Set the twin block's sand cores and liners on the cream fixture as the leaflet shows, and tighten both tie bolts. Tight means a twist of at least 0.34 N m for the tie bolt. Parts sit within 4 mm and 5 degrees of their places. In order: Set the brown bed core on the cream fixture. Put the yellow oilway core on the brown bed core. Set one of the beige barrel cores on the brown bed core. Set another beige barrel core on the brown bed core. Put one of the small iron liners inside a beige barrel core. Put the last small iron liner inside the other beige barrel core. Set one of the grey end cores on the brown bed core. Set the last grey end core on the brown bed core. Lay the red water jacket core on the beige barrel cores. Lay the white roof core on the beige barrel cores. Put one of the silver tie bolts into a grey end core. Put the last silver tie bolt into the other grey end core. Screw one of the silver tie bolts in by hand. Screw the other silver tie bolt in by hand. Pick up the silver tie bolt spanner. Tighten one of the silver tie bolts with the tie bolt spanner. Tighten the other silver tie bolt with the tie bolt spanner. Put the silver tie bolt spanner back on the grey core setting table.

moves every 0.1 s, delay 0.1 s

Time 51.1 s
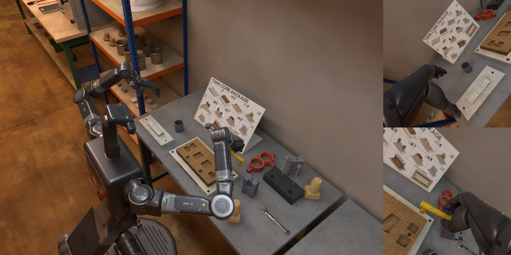C543 R545776503500600500576500564011t515533625i524558626m506559625r490542558l478542552e529758412 L435766601500600500404500471096t515512623i521394624m504394625r487393622l472396602e346759588

R447517516500502501500
R447519515500503500500
R448519514500503500500
R447520513500503500500t503509498r500501499
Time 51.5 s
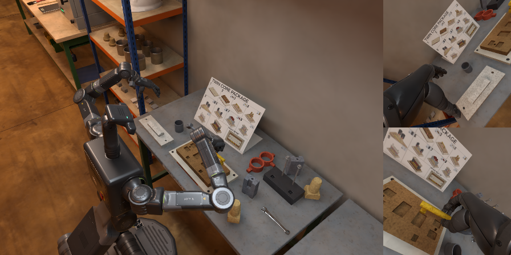C543 R523783510501600500579499562011t515533625i524558626m506559625r490542558l478542552e530759421 L435766601500600500404500471096t515512623i521394624m504394625r487393622l472396602e347760588

R450522512
R456524511500501501500e496502532
R469526507500501501500e497495520
R483524503e498499511
